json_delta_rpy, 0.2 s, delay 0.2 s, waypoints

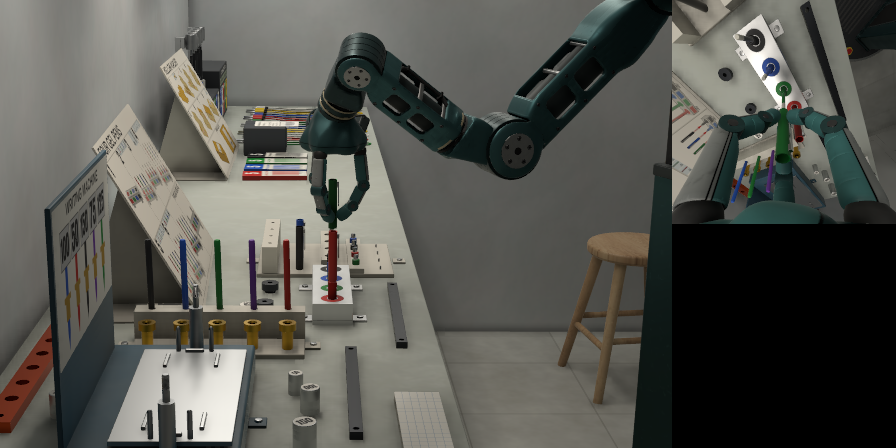R 230 469 157, 0 0 -100, -100 -7 0, 8, tips 0 -14 152, 11 6 152, -10 6 152. Base. Camera -1227 1226 564, 86 -45 -25, -46 -89 1

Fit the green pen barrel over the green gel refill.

{"arm": {"position": {"x": 0.2, "y": -0.2, "z": -10.7}, "rotation": {"roll": 0.3, "pitch": 0.2, "yaw": 0.4}, "grip": 0.00, "thumb": {"thumb_x": 0.0, "thumb_y": 4.2, "thumb_z": -2.0}, "index": {"index_x": -4.8, "index_y": -3.1, "index_z": -2.4}, "middle": {"middle_x": 5.8, "middle_y": -3.1, "middle_z": -3.2}}, "base": {"forward": 0.3, "left": 0.0, "turn_left": 0.0}}
